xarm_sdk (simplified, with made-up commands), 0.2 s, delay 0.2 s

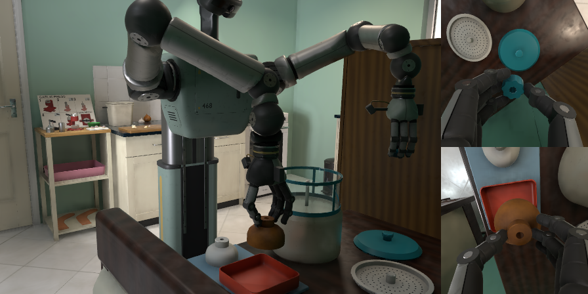R 519 -118 929, 0 0 -100, 0 100 0, 32, tips 0 -18 146, 23 40 146, 0 31 147, -23 40 146. L 552 329 1052, 1 0 -100, -73 69 0, 27, tips 0 21 145, 23 -15 146, 0 -24 147, -23 -15 145. Base. Camera 1180 -646 1252, -84 51 -18, 52 85 0
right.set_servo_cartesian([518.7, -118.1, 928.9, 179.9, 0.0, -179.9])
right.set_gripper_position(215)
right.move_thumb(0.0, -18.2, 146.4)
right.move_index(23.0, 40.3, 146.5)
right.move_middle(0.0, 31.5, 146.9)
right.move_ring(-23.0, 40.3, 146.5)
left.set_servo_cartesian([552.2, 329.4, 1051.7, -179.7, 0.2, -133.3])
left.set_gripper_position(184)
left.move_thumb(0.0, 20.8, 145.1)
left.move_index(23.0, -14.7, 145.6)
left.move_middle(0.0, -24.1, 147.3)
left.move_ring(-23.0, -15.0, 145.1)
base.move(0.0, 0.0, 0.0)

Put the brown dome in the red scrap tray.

right.set_servo_cartesian([525.9, -135.3, 871.7, 179.9, 0.2, -179.9])
right.set_gripper_position(118)
right.move_thumb(0.0, -9.6, 143.7)
right.move_index(23.0, 40.6, 146.5)
right.move_middle(0.0, 20.0, 144.5)
right.move_ring(-23.0, 40.6, 146.5)
left.set_servo_cartesian([552.3, 329.5, 1051.5, -179.7, 0.2, -133.3])
left.set_gripper_position(82)
left.move_thumb(0.0, 12.8, 143.1)
left.move_index(23.0, -13.8, 145.6)
left.move_middle(0.0, -12.1, 144.3)
left.move_ring(-23.0, -14.1, 145.1)
